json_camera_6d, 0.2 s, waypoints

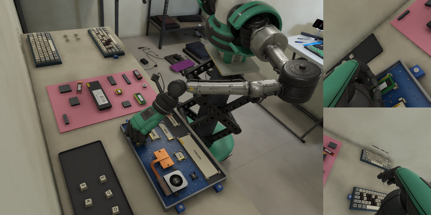R -133 -466 963, -14 73 67, -98 1 -21, 96, tips 15 -12 123, 21 106 124, 4 106 125, -13 107 122, -28 104 102. L -77 100 757, -14 73 67, 86 -25 44, 0, tips 18 -35 105, 19 -57 107, 6 -43 74, -10 -40 66, -21 -39 59. Base. Camera 620, 14 -73 -67
{"right": {"position": [-0.133, -0.466, 0.963], "rotation": [0.160, 0.688, -0.708, -0.978, 0.010, -0.210], "gripper": 0.096, "thumb": [0.015, -0.012, 0.123], "index": [0.021, 0.106, 0.124], "middle": [0.004, 0.106, 0.125], "ring": [-0.013, 0.107, 0.122], "little": [-0.028, 0.104, 0.102]}, "left": {"position": [-0.077, 0.100, 0.757], "rotation": [-0.489, -0.638, 0.595, 0.862, -0.246, 0.444], "gripper": 0.000, "thumb": [0.018, -0.035, 0.105], "index": [0.019, -0.057, 0.107], "middle": [0.006, -0.043, 0.074], "ring": [-0.010, -0.040, 0.066], "little": [-0.021, -0.039, 0.059]}, "base": [0.000, 0.000, 0.000]}

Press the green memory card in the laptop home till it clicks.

{"right": {"position": [-0.133, -0.466, 0.963], "rotation": [0.160, 0.688, -0.708, -0.978, 0.010, -0.210], "gripper": 0.096, "thumb": [0.015, -0.012, 0.123], "index": [0.021, 0.106, 0.124], "middle": [0.004, 0.106, 0.125], "ring": [-0.013, 0.107, 0.122], "little": [-0.028, 0.104, 0.102]}, "left": {"position": [-0.077, 0.103, 0.760], "rotation": [-0.489, -0.638, 0.595, 0.862, -0.246, 0.444], "gripper": 0.000, "thumb": [0.017, -0.035, 0.106], "index": [0.018, -0.058, 0.108], "middle": [0.006, -0.044, 0.074], "ring": [-0.010, -0.041, 0.066], "little": [-0.021, -0.039, 0.059]}, "base": [0.000, 0.000, 0.000]}
